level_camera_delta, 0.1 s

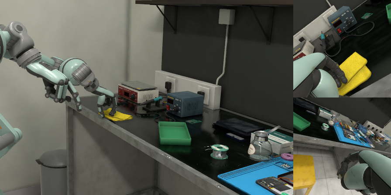R -240 268 946, 1 100 0, 99 -1 -10, 0, tips 33 78 94, 29 109 121, 5 40 64, -10 38 59. L -155 440 1495, 4 100 4, -79 6 -61, 26, tips 15 -26 125, 23 -68 126, 6 -67 125, -10 -40 66. Camera 460, 1 23 97, 100 -4 0

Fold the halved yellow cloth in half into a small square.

R500500500t500500500i500500500m500500500r500500500 L486502495504502495499t501500500m500500500r500500500
